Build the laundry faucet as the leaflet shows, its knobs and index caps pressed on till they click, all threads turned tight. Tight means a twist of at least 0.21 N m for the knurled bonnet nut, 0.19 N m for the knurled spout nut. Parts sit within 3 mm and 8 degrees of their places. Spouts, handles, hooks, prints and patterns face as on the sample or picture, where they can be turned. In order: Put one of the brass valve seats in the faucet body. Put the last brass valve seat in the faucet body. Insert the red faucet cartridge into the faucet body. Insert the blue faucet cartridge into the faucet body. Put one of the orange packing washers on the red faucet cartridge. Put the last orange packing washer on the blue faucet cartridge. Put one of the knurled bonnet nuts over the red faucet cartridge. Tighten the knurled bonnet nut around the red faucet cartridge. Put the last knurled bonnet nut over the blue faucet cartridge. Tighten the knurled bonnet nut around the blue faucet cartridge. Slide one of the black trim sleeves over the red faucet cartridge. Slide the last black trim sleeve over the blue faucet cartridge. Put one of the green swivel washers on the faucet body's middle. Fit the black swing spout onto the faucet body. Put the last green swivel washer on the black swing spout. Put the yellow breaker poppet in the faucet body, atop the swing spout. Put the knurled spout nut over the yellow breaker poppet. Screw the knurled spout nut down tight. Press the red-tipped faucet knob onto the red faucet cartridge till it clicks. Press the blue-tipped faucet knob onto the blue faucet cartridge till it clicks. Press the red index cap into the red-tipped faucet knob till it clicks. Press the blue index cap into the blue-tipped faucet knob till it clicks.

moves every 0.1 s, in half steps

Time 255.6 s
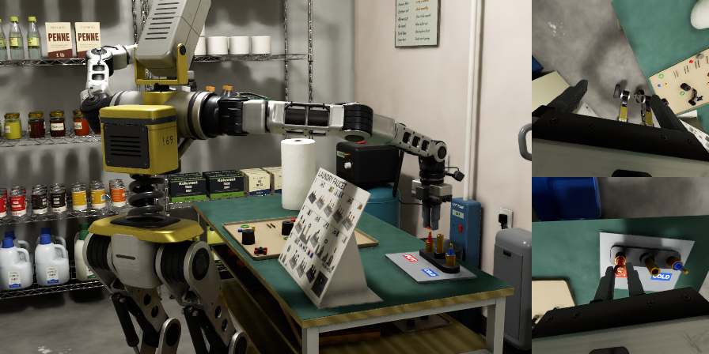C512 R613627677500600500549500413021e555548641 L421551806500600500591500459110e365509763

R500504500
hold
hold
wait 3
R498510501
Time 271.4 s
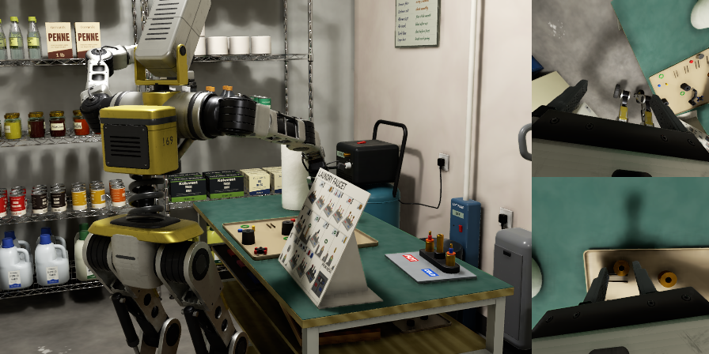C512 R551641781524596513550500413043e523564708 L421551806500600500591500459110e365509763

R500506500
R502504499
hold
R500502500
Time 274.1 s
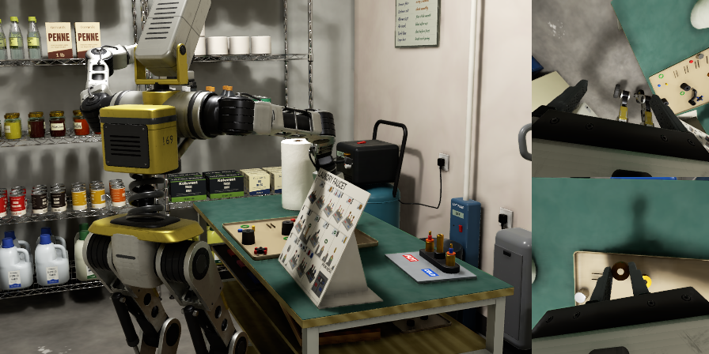C512 R557634771523596516558500419029e539555694 L421551807500600500591500459110e365509763

R547468415498472501500
R547472415501472502500
R548476414501472502500
R550478413498472501500
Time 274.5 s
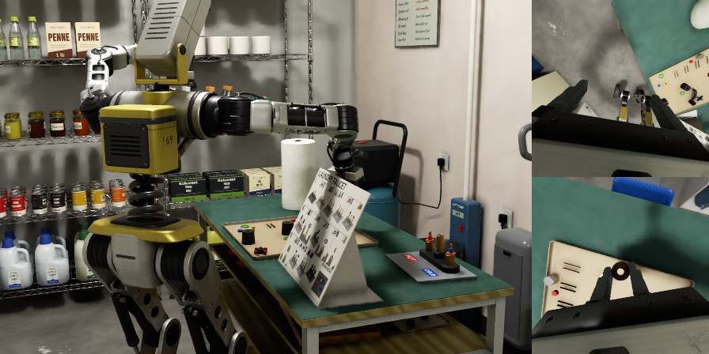C512 R568627752518596521574500433029e551550673 L421551806500600500591500459110e365509763

R550480413500472500500
R552480412500472500500
R552482412500472500500
R550484413500472500500
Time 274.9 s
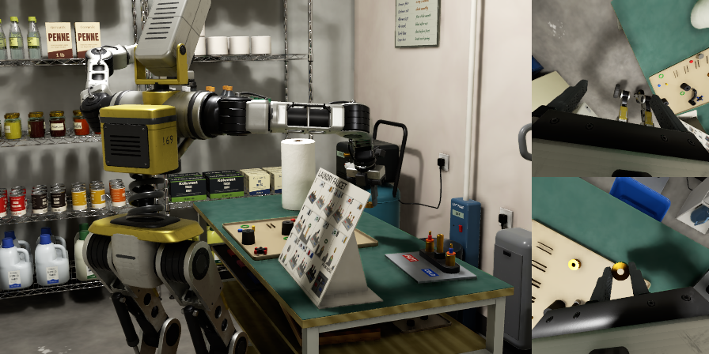C512 R580623733514596524587500450029e555548653 L421551806500600500591500459110e365509763

R549488412499472498500
R551488410499472498500
R551490410498472501500
R551492410498472501500
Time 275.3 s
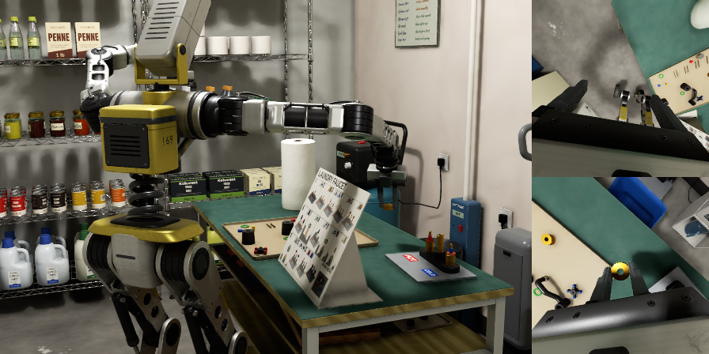C512 R591620713508596526595500470029e554546638 L421551806500600500591500459110e365509763

R551494410500472500500
R551498410500472500500
R551502410499472498500
R551506410499472498500
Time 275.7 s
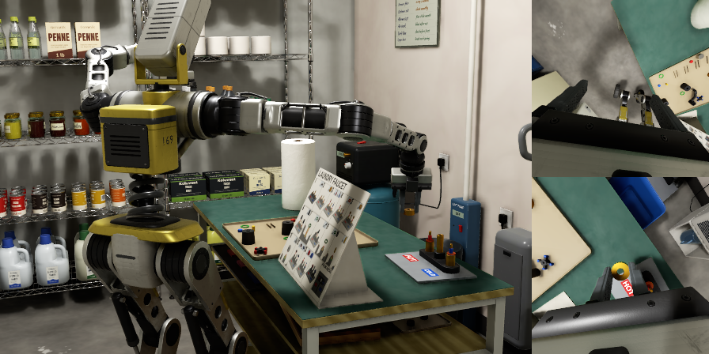C512 R603620694502596527600500490029e552546630 L421551806500600500591500459110e365509763

R547512415499474498500
R538522432499478498500
R527530453500484500500
R515534475500492500500
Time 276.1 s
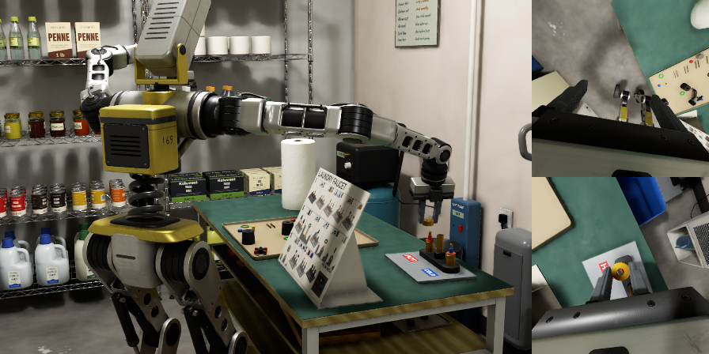C512 R612624679498596528600500506029e553548631 L421551806500600500591500459110e365509763

R505530492
R500520500
R500508500
R500502500
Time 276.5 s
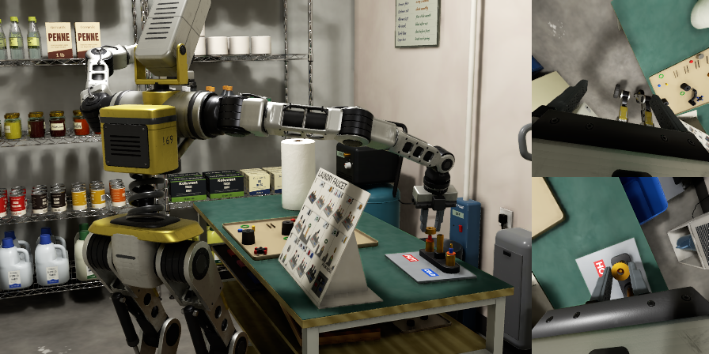C512 R612629678498596528600500507029e553549633 L421551807500600500591500459110e365509763

R500500500
hold
hold
R500508500
R500518500
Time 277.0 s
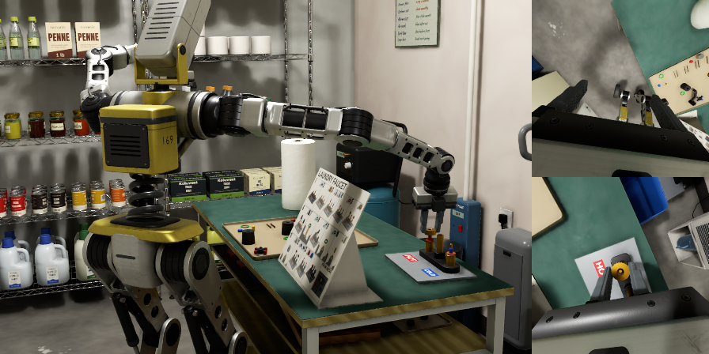C512 R612630678498596528600500508029e553550633 L421551806500600500591500459110e365509763

R500522500
R502522499
R500518500
R500514500
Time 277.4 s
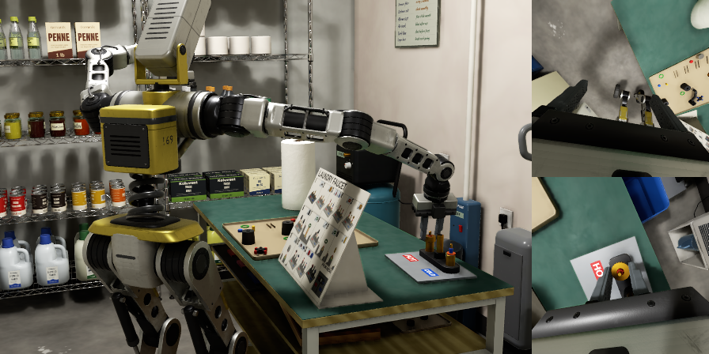C512 R612635678498596528600500507029e553552635 L421551807500600500591500459110e365509763

R500510500
R500508500
hold
hold
R500506500500498500510
